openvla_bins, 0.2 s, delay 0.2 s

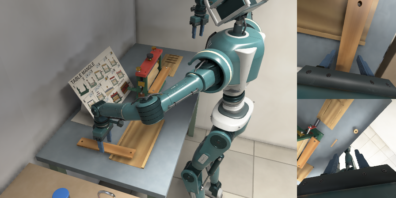R 298 -389 1575, 0 80 60, 82 -35 46, 50. L -204 217 1232, 3 84 54, -33 52 -79, 66. Base. Camera 952, 0 -80 -61

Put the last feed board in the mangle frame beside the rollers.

128 128 128 128 128 128 117 128 129 129 128 128 128 154 128 128 128
